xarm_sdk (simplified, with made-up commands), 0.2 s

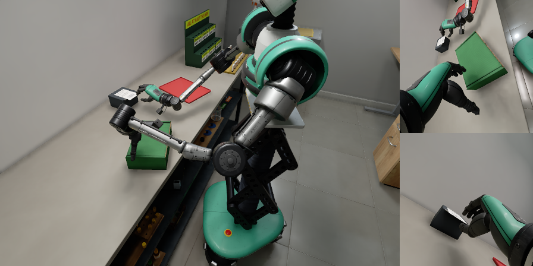R 606 -265 939, 76 -39 -52, 48 -21 85, 22, tips 15 28 124, 21 65 126, 4 65 125, -13 66 122, -28 68 109. L 509 204 997, 10 8 -99, -10 99 7, 96, tips 15 12 123, 21 -105 124, 4 -106 126, -13 -107 122, -28 -104 102. Base. Camera 261 836 1594, 1 -77 -63, -100 -3 3
right.set_servo_cartesian([606.2, -265.3, 939.4, 121.5, 1.4, 64.0])
right.set_gripper_position(193)
right.move_thumb(14.7, 28.2, 124.2)
right.move_index(21.0, 64.9, 125.6)
right.move_middle(4.1, 65.2, 124.9)
right.move_ring(-12.5, 66.2, 121.6)
right.move_little(-27.5, 67.9, 109.2)
left.set_servo_cartesian([508.6, 204.3, 997.3, 176.2, 6.3, -174.8])
left.set_gripper_position(850)
left.move_thumb(14.8, 12.2, 123.0)
left.move_index(20.8, -105.4, 124.1)
left.move_middle(4.3, -105.9, 125.7)
left.move_ring(-12.8, -106.9, 121.7)
left.move_little(-27.7, -104.5, 102.1)
base.move(0.0, 0.0, 0.0)

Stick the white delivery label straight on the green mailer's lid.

right.set_servo_cartesian([625.3, -269.9, 930.1, 121.5, 1.4, 64.0])
right.set_gripper_position(191)
right.move_thumb(14.7, 28.5, 124.3)
right.move_index(21.0, 65.0, 125.7)
right.move_middle(4.1, 64.4, 124.8)
right.move_little(-27.5, 67.8, 109.2)
left.set_servo_cartesian([508.7, 204.5, 997.2, 176.2, 6.3, -174.8])
left.move_thumb(14.7, 12.3, 123.5)
left.move_index(20.8, -105.5, 124.0)
left.move_middle(4.4, -105.7, 125.5)
left.move_little(-27.9, -103.9, 102.7)
